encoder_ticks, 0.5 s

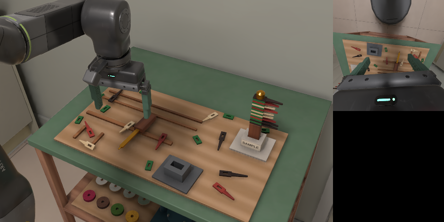R joints 1 10 96 0 75 -1, 415 -71 1093, 0 0 -100, 0 100 0, 110. Torso joints 447. Base. Camera -168 -395 1655, 70 26 -66, 31 -95 -4
2058,2157,3138,2048,2897,2039,110,447,0,0,2048

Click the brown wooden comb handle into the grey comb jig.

2055,2157,3138,2047,2897,2041,110,447,-3,-91,2048
